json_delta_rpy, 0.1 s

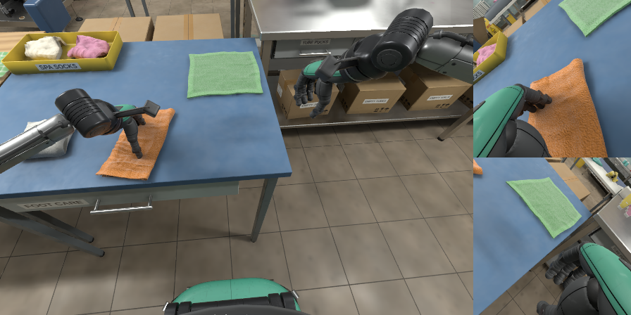R 512 -207 921, -1 0 -100, 94 35 -1, 32, tips 15 23 124, 21 70 126, 4 70 125, -12 71 122, -27 72 109. L 532 219 819, 2 -1 -100, -99 -13 -2, 96, tips 15 8 123, 21 -105 124, 4 -107 125, -13 -107 121, -28 -103 103. Base. Head -5 47. Camera 140 -7 1266, 57 -5 -82, -8 -100 1

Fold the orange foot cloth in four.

{"left": {"position": {"x": -4.0, "y": 8.2, "z": 0.0}, "rotation": {"roll": 0.0, "pitch": 0.3, "yaw": 1.6}}}
